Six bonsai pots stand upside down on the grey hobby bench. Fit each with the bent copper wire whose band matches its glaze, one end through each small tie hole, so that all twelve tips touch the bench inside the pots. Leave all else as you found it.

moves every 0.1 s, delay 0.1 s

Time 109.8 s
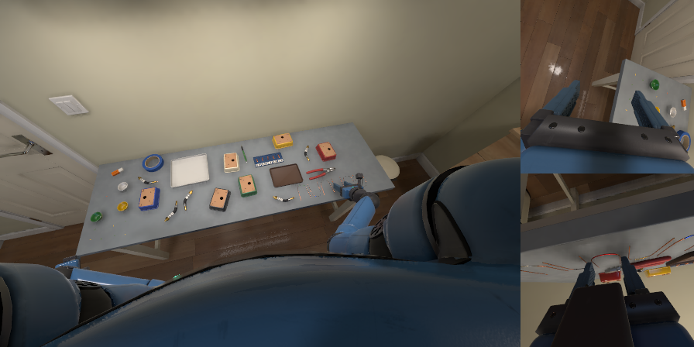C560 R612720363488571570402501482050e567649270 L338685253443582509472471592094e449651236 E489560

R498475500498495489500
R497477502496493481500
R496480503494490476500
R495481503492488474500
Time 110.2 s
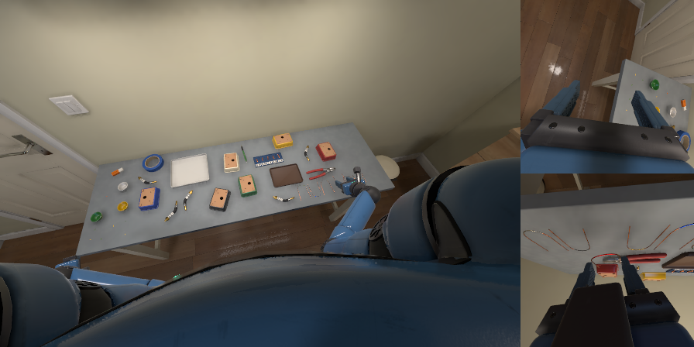C560 R611711364500576564408524470050e561650266 L338685253443582509472471592094e449651236 E489560

R495482503491488474500
R496482504491487474500
R496483504491486476500
R496484503491486480500
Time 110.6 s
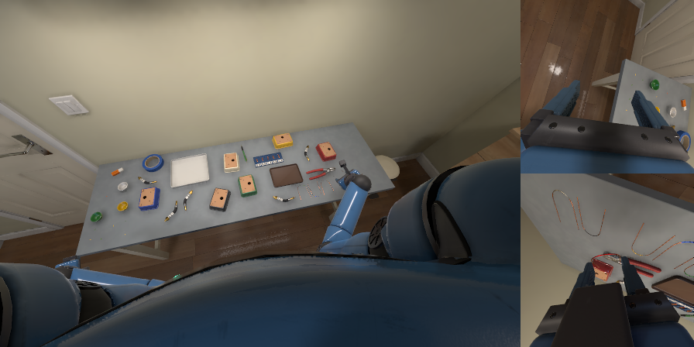C560 R609703365519581555431551449050e558651264 L338685253443582509472471592094e449651236 E489560

R497487503492488484500
R498492503495491489500
R499496501497495494500
hold
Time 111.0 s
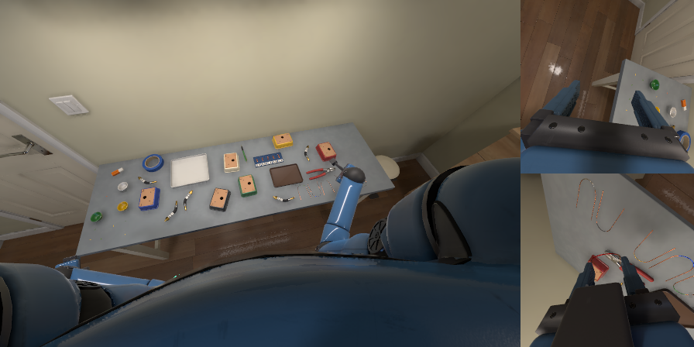C560 R608699366526582551449557435050e557651264 L338685253443582509472471592094e449651236 E489560

R500499500500499500500
hold
R500499500500500500500
hold
hold
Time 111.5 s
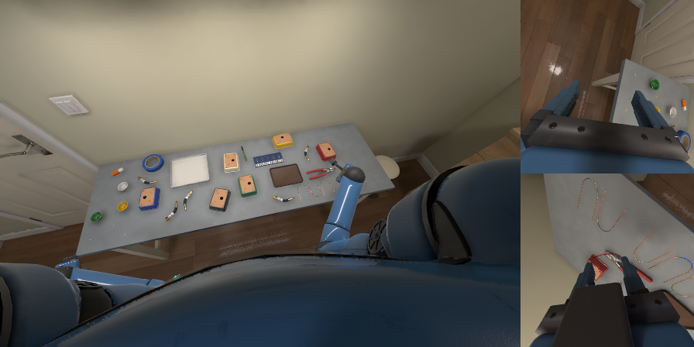C560 R608698366526582551450557435050e557651264 L338685253443582509472471592094e449651236 E489560

B504499500
B510498500
B517498500
B524497500
